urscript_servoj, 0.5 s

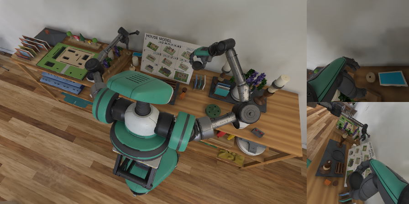R joints 119 58 -72 99 118 -84 -19, 486 -170 1111, 1 0 -100, 38 93 0, 54, tips 15 8 125, 24 77 125, 6 77 125, -11 43 56, -22 42 51. L joints 97 50 -75 64 52 -75 50, 696 432 910, -3 4 -100, -82 -57 0, 63, tips 14 -7 125, 24 -85 126, 6 -85 125, -10 -40 66, -22 -39 60. Torso joints 170. Base. Camera -206 -181 1815, 45 20 -87, 36 -93 -2
servoj([2.0774, 1.0167, -1.2648, 1.7217, 2.0563, -1.4689, -0.3378]) # right
rq_move(112) # right
set_thumb([0.015, 0.008, 0.125]) # right
set_index([0.024, 0.077, 0.125]) # right
set_middle([0.006, 0.077, 0.125]) # right
set_ring([-0.011, 0.043, 0.056]) # right
set_little([-0.022, 0.042, 0.051]) # right
servoj([1.6908, 0.8674, -1.3147, 1.1248, 0.9141, -1.3057, 0.8715]) # left
rq_move(88) # left
set_thumb([0.014, -0.007, 0.125]) # left
set_index([0.024, -0.085, 0.126]) # left
set_middle([0.006, -0.085, 0.125]) # left
set_ring([-0.010, -0.040, 0.066]) # left
set_little([-0.022, -0.039, 0.060]) # left
set_torso([0.170])
set_base([0.000, 0.000, 0.0000])

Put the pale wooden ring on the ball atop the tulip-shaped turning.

servoj([2.0776, 1.0168, -1.2644, 1.7213, 2.0573, -1.4695, -0.3376]) # right
rq_move(151) # right
set_thumb([0.015, 0.024, 0.124]) # right
set_index([0.023, 0.068, 0.124]) # right
set_middle([0.006, 0.071, 0.124]) # right
servoj([1.6515, 0.7272, -1.3309, 0.9008, 0.8401, -1.2683, 0.9739]) # left
set_thumb([0.015, -0.008, 0.125]) # left
set_ring([-0.010, -0.041, 0.066]) # left
set_little([-0.021, -0.039, 0.060]) # left
set_base([0.000, 0.000, -0.0001])
